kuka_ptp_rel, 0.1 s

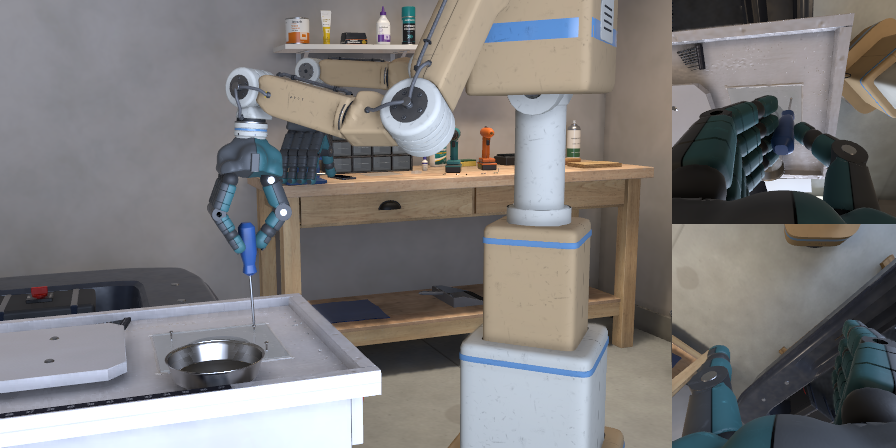R joints 51 12 46 14 -95 -84, 661 -242 236, 0 0 -100, 0 100 0, 156, tips 0 -96 181, 43 93 184, 14 93 184, -14 93 184, -43 93 184. L joints 8 27 98 24 -102 47, 441 402 180, 4 7 -100, -74 -67 -8, 19, tips 0 26 178, 43 -19 184, 14 -19 184, -14 -19 184, -43 -19 184. Torso joints 736. Camera -326 1503 415, 46 -87 -16, -89 -47 -2

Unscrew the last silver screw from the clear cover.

L: PTP_REL {A1 0.48, A2 -0.18, A3 -0.56, A4 -0.38, A5 -0.89, A6 11.90}
L: GRIP(4.5)
